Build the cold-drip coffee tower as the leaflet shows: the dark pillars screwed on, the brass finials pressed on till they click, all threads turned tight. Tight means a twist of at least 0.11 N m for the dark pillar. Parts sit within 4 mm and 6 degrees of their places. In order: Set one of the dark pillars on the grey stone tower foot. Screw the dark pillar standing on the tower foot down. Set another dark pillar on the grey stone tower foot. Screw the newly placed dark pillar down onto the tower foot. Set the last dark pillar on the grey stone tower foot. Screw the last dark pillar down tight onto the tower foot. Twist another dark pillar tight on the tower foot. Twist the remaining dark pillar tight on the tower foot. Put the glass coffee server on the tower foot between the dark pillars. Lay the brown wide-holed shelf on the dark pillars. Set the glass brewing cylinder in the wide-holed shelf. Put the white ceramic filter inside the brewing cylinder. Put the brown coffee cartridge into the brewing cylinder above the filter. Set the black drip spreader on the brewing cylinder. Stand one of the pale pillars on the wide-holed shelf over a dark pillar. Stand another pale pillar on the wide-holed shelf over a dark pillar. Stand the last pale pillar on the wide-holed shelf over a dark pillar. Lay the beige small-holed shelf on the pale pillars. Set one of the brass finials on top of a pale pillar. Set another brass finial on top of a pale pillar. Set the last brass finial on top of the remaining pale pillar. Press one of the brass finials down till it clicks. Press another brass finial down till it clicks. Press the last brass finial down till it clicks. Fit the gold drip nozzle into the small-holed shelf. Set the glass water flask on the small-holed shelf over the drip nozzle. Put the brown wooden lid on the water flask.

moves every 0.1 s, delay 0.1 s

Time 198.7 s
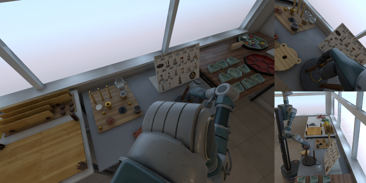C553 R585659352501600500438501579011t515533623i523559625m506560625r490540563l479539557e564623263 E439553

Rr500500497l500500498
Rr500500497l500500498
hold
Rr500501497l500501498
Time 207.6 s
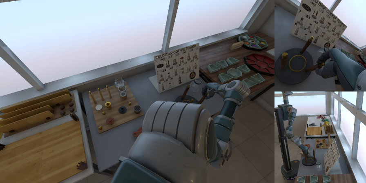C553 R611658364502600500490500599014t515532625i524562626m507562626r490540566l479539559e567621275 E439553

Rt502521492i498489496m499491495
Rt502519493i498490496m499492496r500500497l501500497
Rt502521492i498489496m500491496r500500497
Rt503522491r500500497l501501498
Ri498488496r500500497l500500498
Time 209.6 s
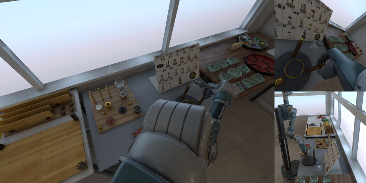C553 R611658364501600500536500593010t510535623i525558625m506561625r490543556l478542551e557627274 E439553

R498499500499505500500t513530486
R498499500499504499500t514528487m500485493
R499499500500504499500
R499499499500499500500
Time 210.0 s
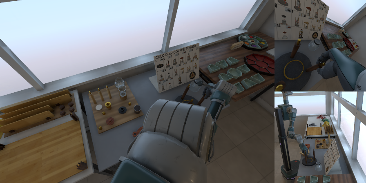C553 R611658364502600499543500590009t510536623i525559625m504561625r490543556l478542551e555628275 E439553

hold
R498499500
Rt514528487i496485494
hold
Rt515526488i496486494m500486493
Rt515525489m500487494
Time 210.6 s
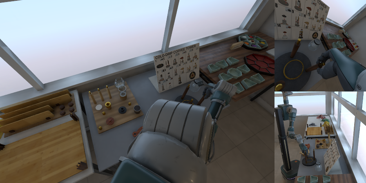C553 R611658364502600499542500591009t511536623i525559625m505561625r490543556l478542551e555628275 E439553

Ri496487495
Rt515525489
hold
Rt509526488i497486495m500486493
Rt494522489
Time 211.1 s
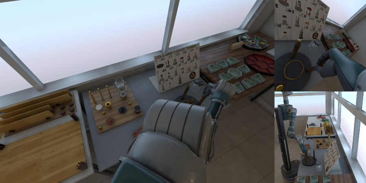C553 R611658364502600500542500591000t528548619i523557624m505560625r490543556l478542551e555628274 E439553

Rt492513494i499488495
Rt492514494i498487495m500487494
R499499499500500500500
Rt492514493i498486495m500486494
Rt492515492i498485494m500485493
hold
Rt494516492
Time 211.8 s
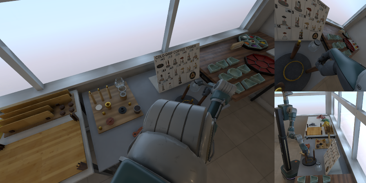C553 R611658365502600500542499591000t527550619i523557625m506558624r490543556l478542551e555628275 E439553

Rt493510495i498488495m499489495r500500501l500500501
Rt491493502i500499498m499500498r500500503l501498503
R498500496t489477505i501510501m500509501r500499506l501497505
Rt489472505i501512501m500512501r500498508l500499504
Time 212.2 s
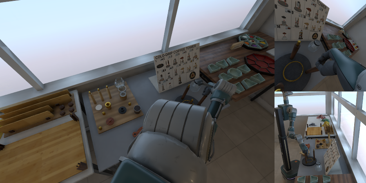C553 R611658365502600500542499591000t526551618i523559625m507558624r490543558l478540553e555628275 E439553

Rt487470505m500512501l500499503
Rt490480502m499506501r500498503
Rt497495501m499501500r500500502l501500502
Rt501502500m500499500r500500502l501500502
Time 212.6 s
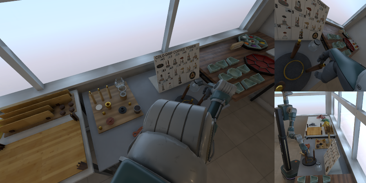C553 R611658364501600500543500591036t513519624i524569626m506570625r490540564l478539557e555628275 E439553

Rt502506500i500499499
Rl500500502
hold
hold
R499499498500497500500
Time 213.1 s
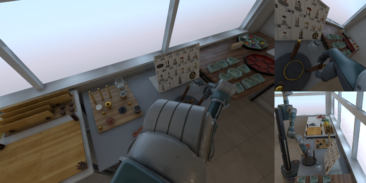C553 R611658364501600500542500591030t515524624i524568625m506569625r490541566l478539559e556628275 E439553

R499499497500493500500
R500500496500491500500
R499500498500490500500
R499499499500489500500
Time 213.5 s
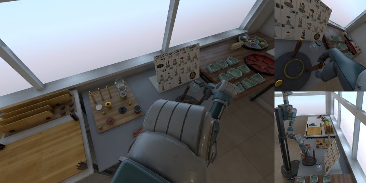C553 R611659363501600499533500594029t515525624i524568625m506569625r490541566l478539560e559626273 E439553

R498499500501489500500
R498499499501490500500
R498499499500490500500
R499499499500490500500
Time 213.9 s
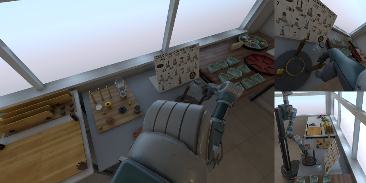C553 R611658363501600500520500598029t515525624i524568625m506569625r490541566l478539560e561625272 E439553

R499499499500489500500
R499499499500489500500
R499499499500490500500
R499499500501490500500
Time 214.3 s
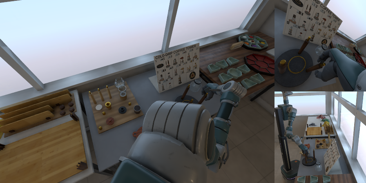C553 R611658363501600500504500600029t515525624i524568625m506569625r490541566l478539560e565622272 E439553

R498499500501490500500
R499499499500493500500
hold
hold
